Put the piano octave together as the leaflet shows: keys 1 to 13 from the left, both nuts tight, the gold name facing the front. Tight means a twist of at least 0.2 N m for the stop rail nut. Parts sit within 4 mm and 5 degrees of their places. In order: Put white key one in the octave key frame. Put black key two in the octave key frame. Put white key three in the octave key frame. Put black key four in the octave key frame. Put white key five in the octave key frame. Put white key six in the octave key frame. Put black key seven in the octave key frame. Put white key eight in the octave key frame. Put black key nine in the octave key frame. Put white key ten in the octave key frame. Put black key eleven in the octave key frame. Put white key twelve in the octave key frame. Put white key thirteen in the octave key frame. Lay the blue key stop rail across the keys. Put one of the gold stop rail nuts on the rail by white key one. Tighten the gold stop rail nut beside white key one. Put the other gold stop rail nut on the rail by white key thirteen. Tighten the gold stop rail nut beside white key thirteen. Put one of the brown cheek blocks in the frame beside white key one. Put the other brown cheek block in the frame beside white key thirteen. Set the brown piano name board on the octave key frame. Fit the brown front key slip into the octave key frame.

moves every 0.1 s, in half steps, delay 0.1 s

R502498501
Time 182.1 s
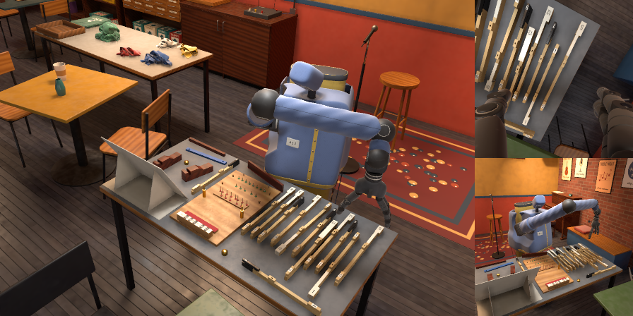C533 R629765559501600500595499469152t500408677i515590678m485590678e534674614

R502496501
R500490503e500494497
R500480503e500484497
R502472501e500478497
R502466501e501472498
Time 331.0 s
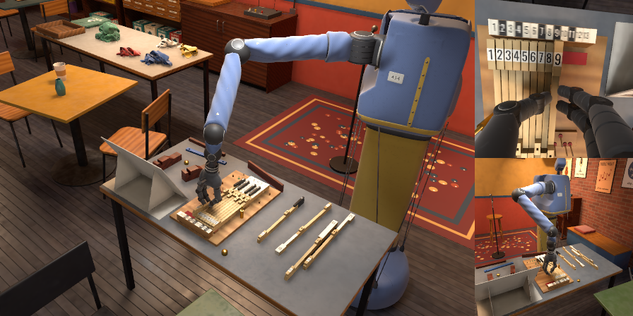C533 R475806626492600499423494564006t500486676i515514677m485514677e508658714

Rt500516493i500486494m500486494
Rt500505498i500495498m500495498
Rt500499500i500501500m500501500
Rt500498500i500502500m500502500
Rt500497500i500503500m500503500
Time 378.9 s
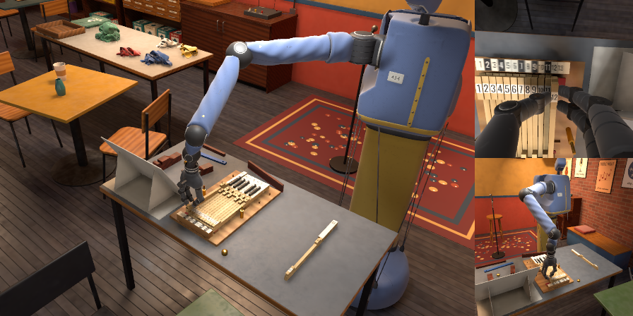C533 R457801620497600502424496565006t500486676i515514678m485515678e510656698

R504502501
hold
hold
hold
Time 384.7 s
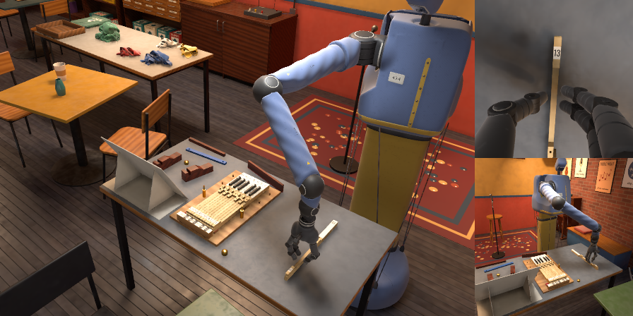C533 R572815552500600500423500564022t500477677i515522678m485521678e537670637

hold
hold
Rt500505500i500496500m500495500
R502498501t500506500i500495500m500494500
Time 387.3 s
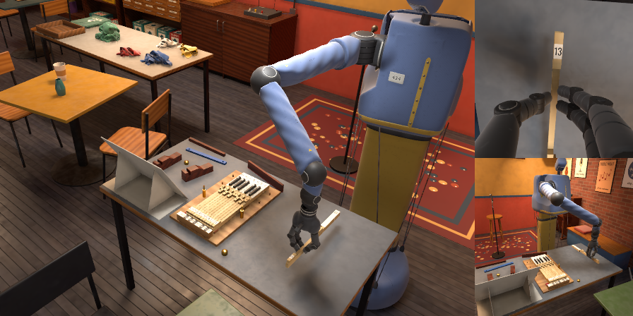C533 R572801552500600500423500564006t500486676i515514677m485514678e535661639

hold
R492496509
R477494520
R456490539502500501500
R434486554
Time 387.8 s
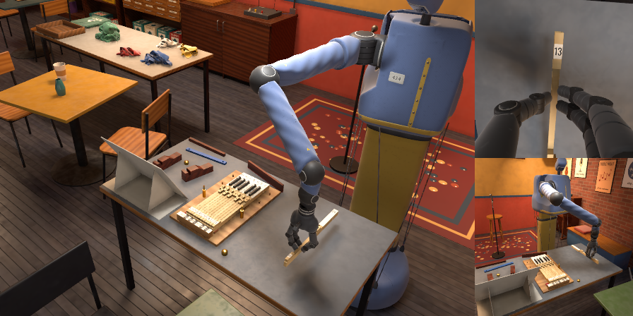C533 R569800554500600500423500564006t500486676i515514677m485514678e533661641

R420484565
R410484573
R410484576502500501500e459482581
R413484573e466480573
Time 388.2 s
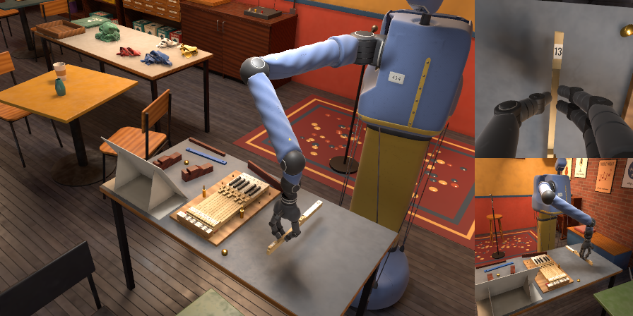C533 R552798568499600500423499564006t500486676i515514677m485514678e523657657

R411484571
R410484573502500501500
R409484575502500504500
R409484575
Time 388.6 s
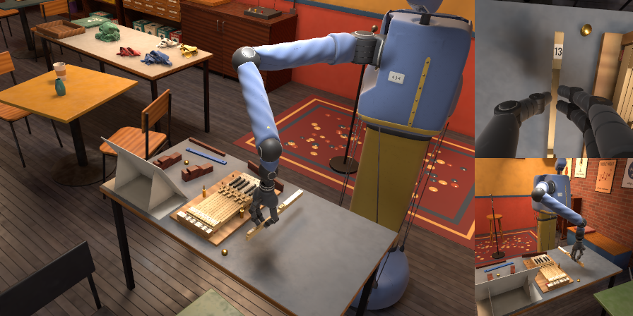C533 R532795584498600500423498564006t500486676i515514677m485514678e515653676

R409484575
R409484575502500501500e482488572
R410484573e485486569
R411482571500500503500
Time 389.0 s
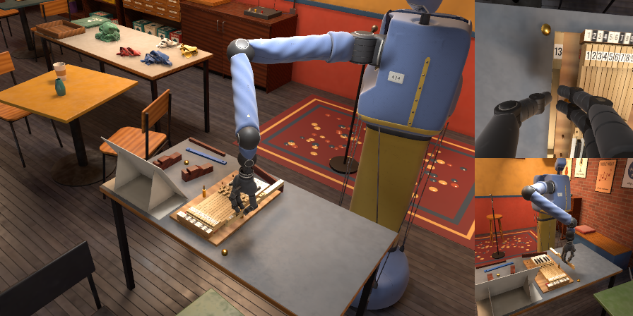C533 R513793599497600501423497564006t500486676i515514677m485514678e511651694

R411482571
R411484571
R410484573503500503500
R412484574e496496550
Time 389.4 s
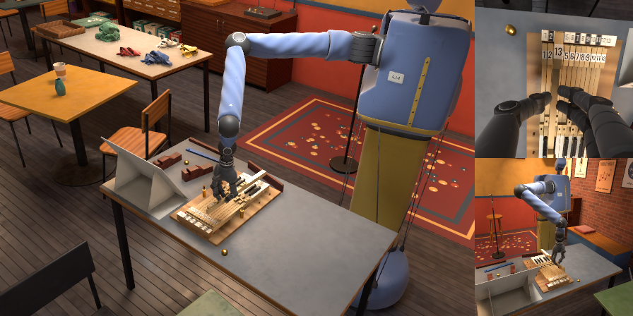C533 R490790617496600500423497563006t500486676i515514677m485514678e508649711

R416486570500500503500e499498544
R421492564e500502534
R441516550
R463536531
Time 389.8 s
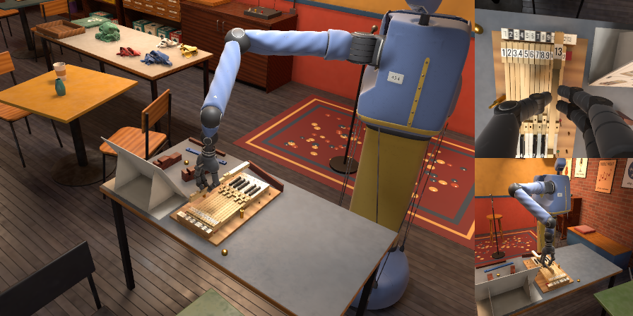C533 R471788633495600501423495563006t500486676i515514677m485514678e508649722

R485540514
R500528503
R504514501500500503500
hold
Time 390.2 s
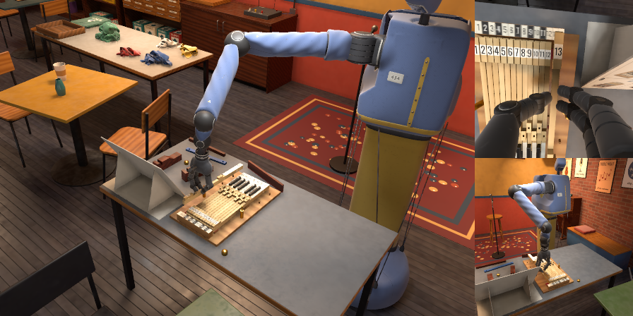C533 R465795637495600501423495563006t500486676i515514677m485514678e508652722

hold
hold
hold
hold
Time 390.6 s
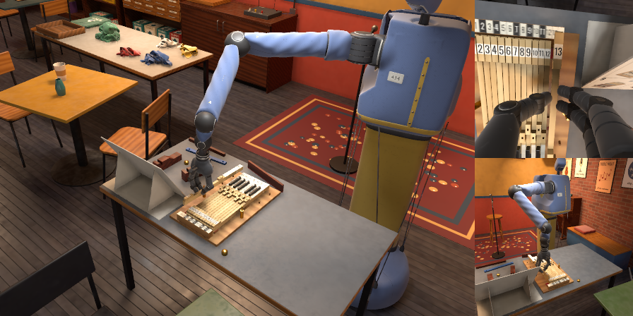C533 R466797637493600501423494563006t500486676i515514677m485514678e508652722

hold
hold
R504504501
R504512501
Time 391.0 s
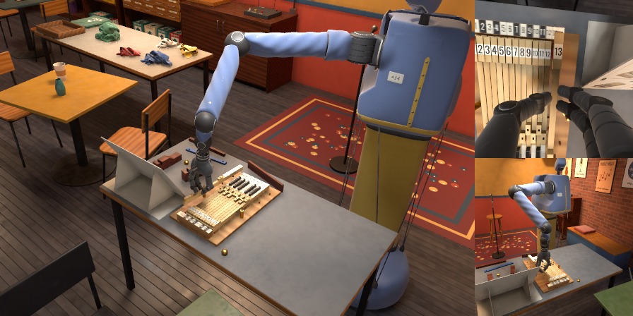C533 R465797637493600501423494563006t500486676i515514677m485514678e508652722

R504514501501502498500t500523489i500482492
R504512501
R506508500500500500500
R504502498
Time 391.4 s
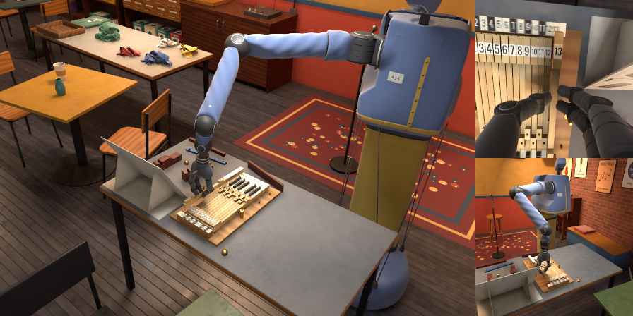C533 R466801637494600501423495564006t500486676i515514677m485514678e508654720

R503500500
R503502503
R503506503
R502508501
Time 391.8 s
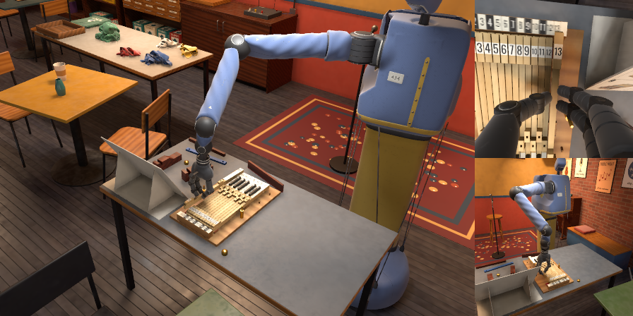C533 R466802637494600501423495564006t500486676i515514677m485514678e508655720

R503506500
R504506501
R504506501
R504504498
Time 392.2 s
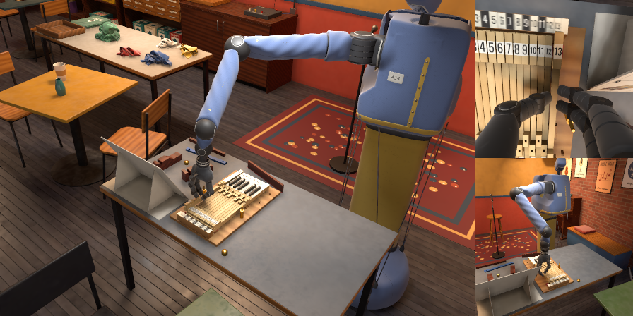C533 R466805637494600501423495564006t500486676i515514677m485514678e508656719

hold
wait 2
R503496503t500512495i500491496m500490496
Rt500501500i500499500m500499500
Rt500499500i500501500m500501500
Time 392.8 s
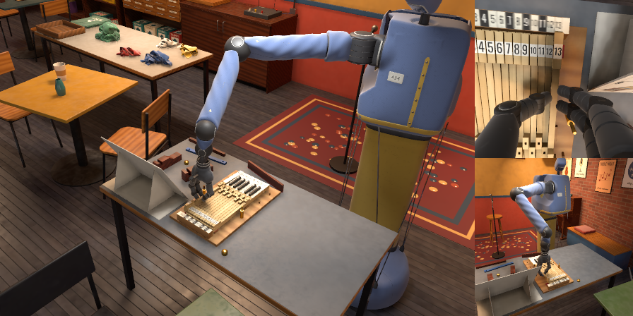C533 R466806637494600501423495564007t500485676i515514677m485514678e508656718

Rt500498500i500502500m500502500
Rt500497499i500504499m500503499
Rt500495499i500505500m500505499
Rm500504500
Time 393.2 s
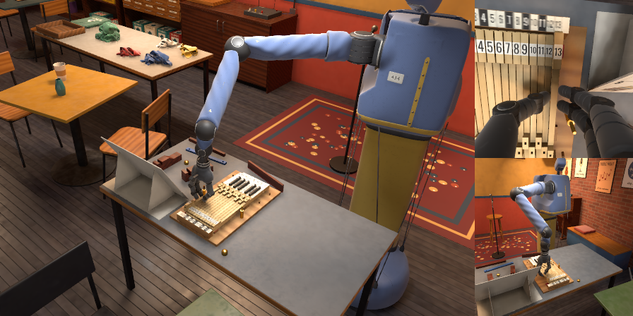C533 R466806637494600501423495564012t500482677i515517677m485517678e508656718

Rt500497500i500501501m500502500
hold
hold
R503482500t500492500i500508500m500508500
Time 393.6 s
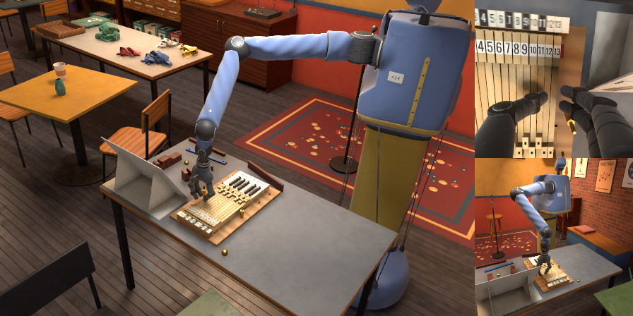C533 R466806637494600501423495564020t500478676i515520678m485520678e508656718

R503464503i500508500
R503438508500502500500
R501420520500506500500e500472534
R499434544500516500500e502488549
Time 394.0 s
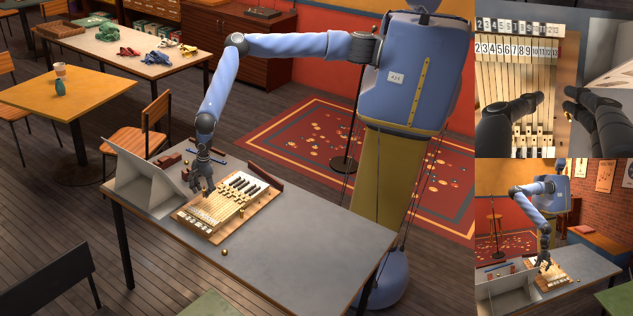C533 R466796638494600501424495565035t500470676i515528678m485528678e508653722

R497458571501526498500
R494486598500534497500
R492504613500540497500
R493514621501542498500
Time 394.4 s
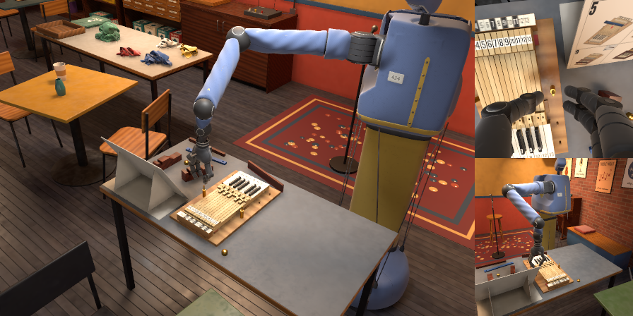C533 R465790655495600502440496580035t500470676i515528678m485528678e509652739

R494514619500542500500
R494512619498544499500
R494512619498544499500
R493514621500544497500
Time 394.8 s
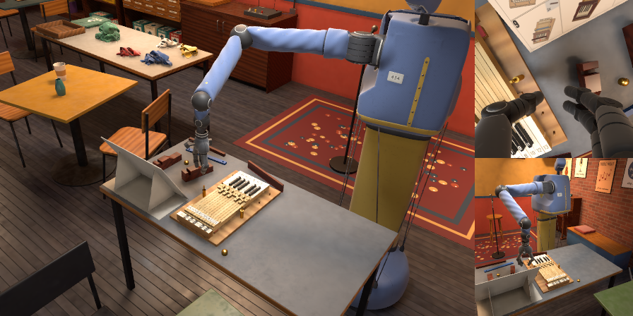C533 R463793682497600502469497595035t500470676i515528678m485528678e514656761

R493512618498542499500
R494512619500542500500
R494514622500542500500
R494512619498542499500
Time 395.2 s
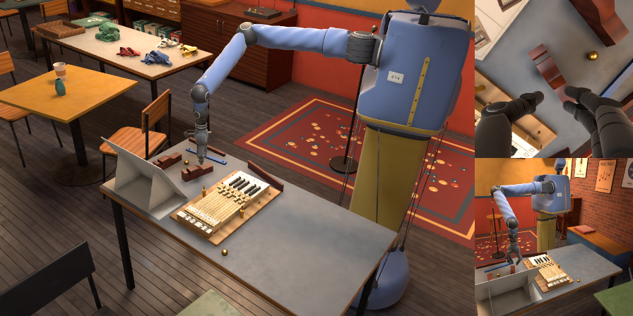C533 R462796705498600502498498600035t500470676i515528678m485528678e521658780

R493512618498542499500e535510560
R493512621499544502500
R494514619499544502500
R495512610498538499500
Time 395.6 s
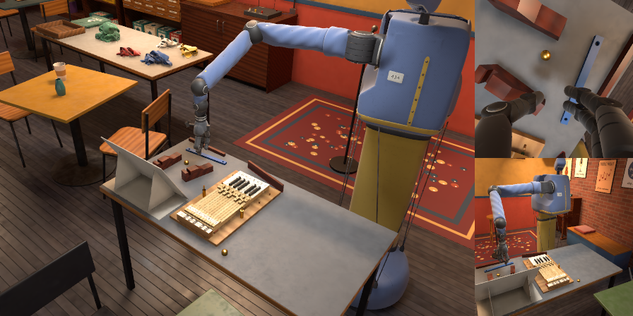C533 R460801736499600501534499594035t500470676i515528678m485528678e530660796

R495508594498532499500e521508531
R497504564499524502500
R500502537500514503500
R503498515502506501500
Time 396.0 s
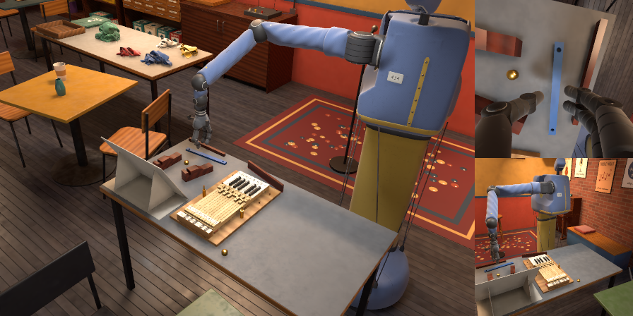C533 R458803752500600500553500585036t500470676i515528678m485528678e537661806

hold
hold
hold
hold
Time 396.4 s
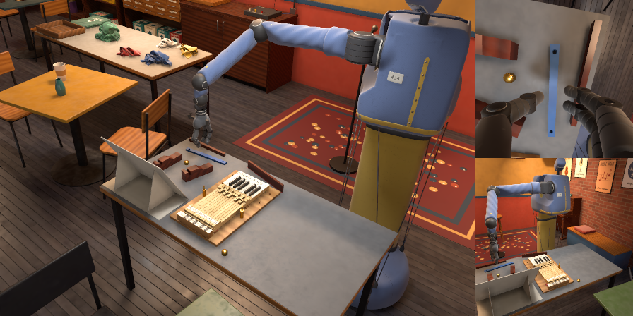C533 R458803754499600500555500583036t500470676i515528678m485528678e537661807

hold
R503498500
hold
hold
R503496500
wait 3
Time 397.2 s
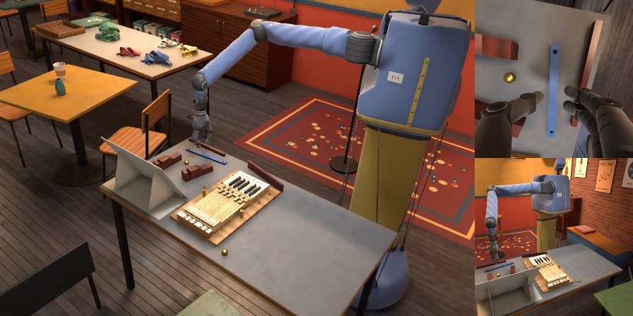C533 R458803754499600500555500583036t500470676i515528678m485528678e537661807

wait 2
R502506501
R500516500500498500500
R500530500e470486461
R500542503500498500500e467480453
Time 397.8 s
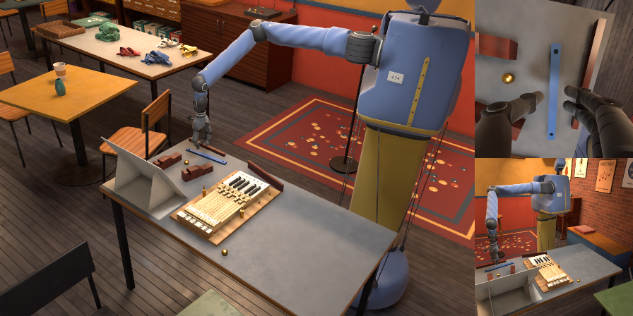C533 R458806754500600500554500584036t500470676i515528678m485528678e536661805

R502546501e464488450
R503544500e468492451
R504534501
R504520501
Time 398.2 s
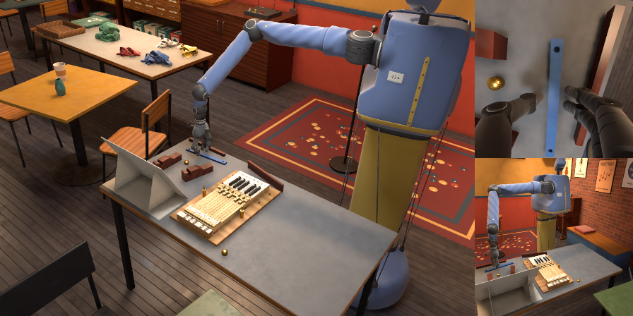C533 R458817754500600501554499584036t500470676i515528678m485528678e530658797

R504508501
hold
hold
R503496500498500499500
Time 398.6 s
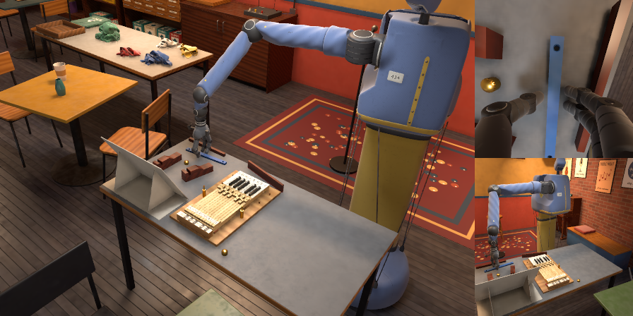C533 R458819754500600500554500584035t500470676i515528678m485528678e529658795

Rt500504500i500495500m500495500
hold
Rt500504500i500495500m500495500
Rt500504500i500495500m500495500
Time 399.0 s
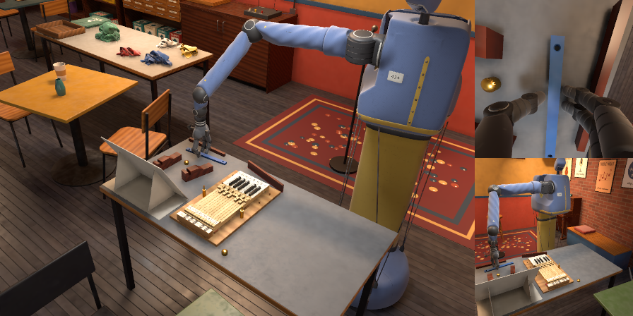C533 R458819754500600500554500584028t500474676i515524678m485524678e528658794

Rt500504500i500495500m500495500
Rt500504500i500495500m500495500
Rt500504500i500495500m500495500
Rt500499500i500499500m500499500
Rt500506498i500495498m500495498
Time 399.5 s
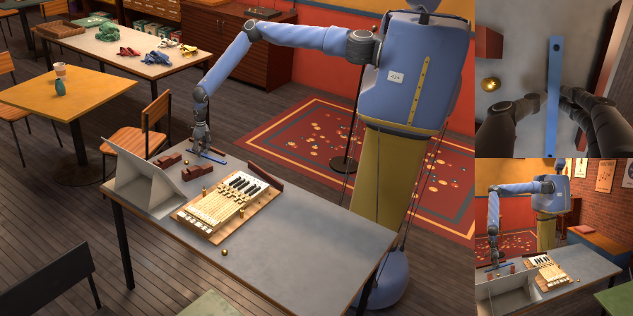C533 R458819754500600500554500584019t500477677i515519679m485519679e529658794

Rt500514495i500489496m500490496
Rt500519492i500486494m500486494
hold
Rt500518493i500485495m500485495
Ri500486495
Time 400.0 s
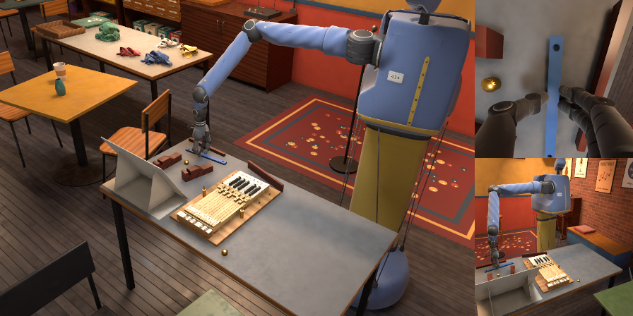C533 R458819754500600500554500584016t500479676i515518678m485518677e528658794

Rm500486495
hold
hold
R502484501
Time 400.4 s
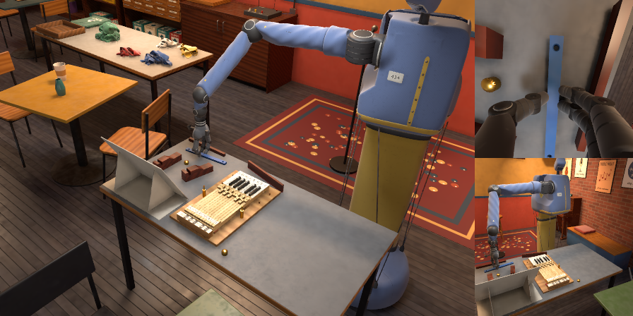C533 R458819754500600500554500584016t500479676i515518678m485518678e529658794

R502466501
R504444501
R504430501
R504440501
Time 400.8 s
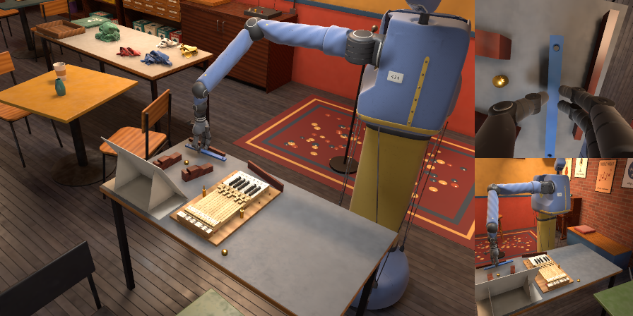C533 R458811754500600500554500584016t500479676i515518678m485518678e531656799

R503460500
R500480500
hold
hold
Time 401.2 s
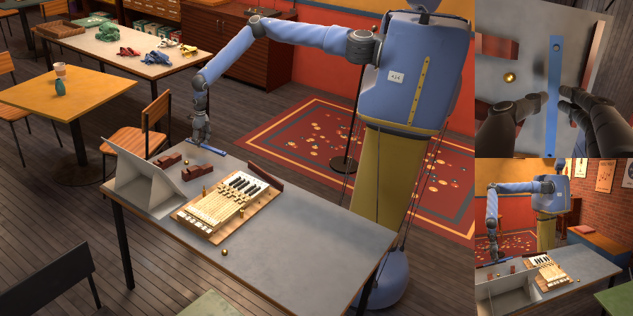C533 R458804754500600500554500584016t500479676i515518678m485518678e534655803

hold
hold
hold
R504494501
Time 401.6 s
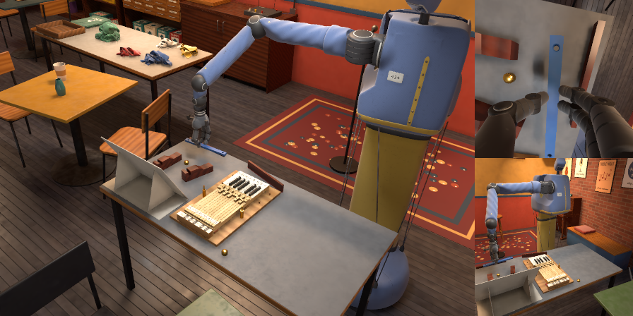C533 R458804754500600500554500584016t500479676i515518678m485518678e534655803

hold
hold
hold
R506494487
R512492468
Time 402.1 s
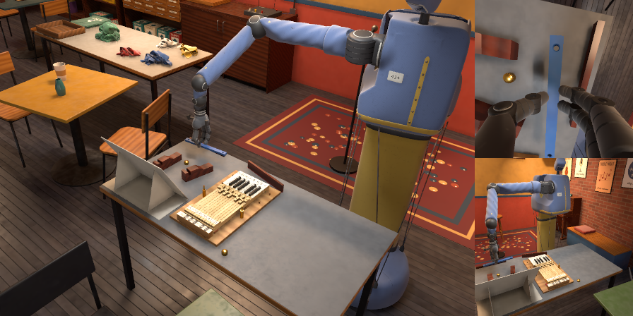C533 R458804754500600500554500584016t500479676i515518678m485518678e534655803

R518488439500502500500
R524486415500504500500
R528484395500504500500
R531482384500504500500e469514450
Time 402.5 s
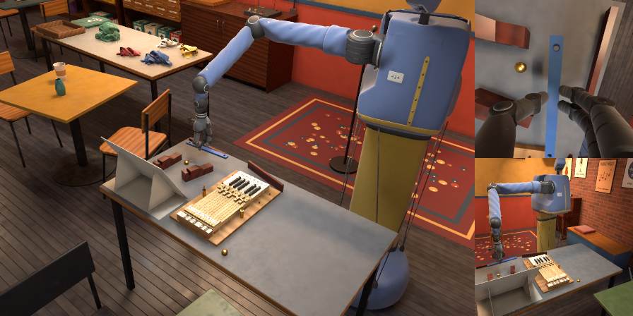C533 R460802745500600500555500584016t500479676i515518678m485518678e532655800

R533482383500504500500
R530482383498504499500
R531482384
R531482384498504499500
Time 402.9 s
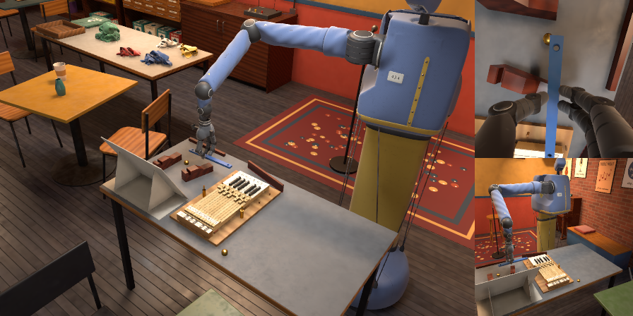C533 R466799719500600500557500582016t500479676i515518678m485518678e526657789

R533482383
R533482386500504500500
R531482384
R531480384498504499500
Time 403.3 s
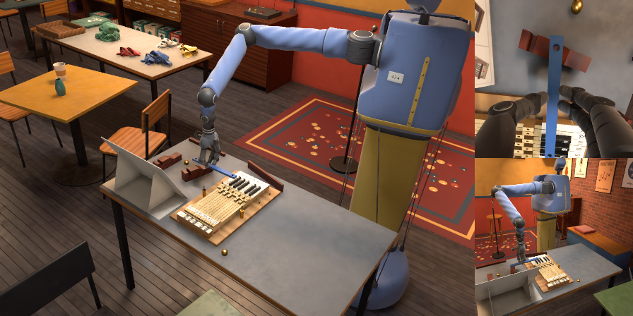C533 R473796690500600499560500580016t500479676i515518678m485518678e518658775

R531482384e471502411
R531482384497504500500e472496407
R531480384
R529482393500502500500
